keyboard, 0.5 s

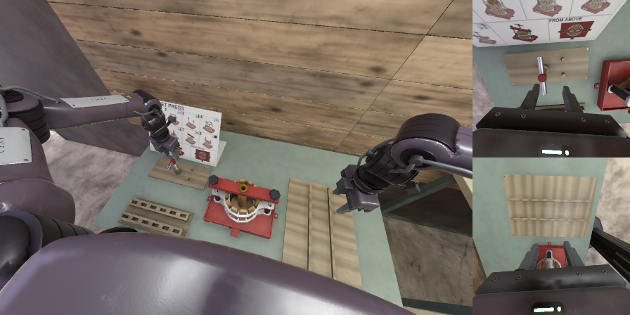R 316 497 189, 0 100 1, -15 1 -99, 50. L -296 626 455, 1 100 0, 91 -1 -42, 46. Base. Camera 799, 0 82 58, 100 0 0

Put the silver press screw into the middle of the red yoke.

L> a16 f19 w12 q9
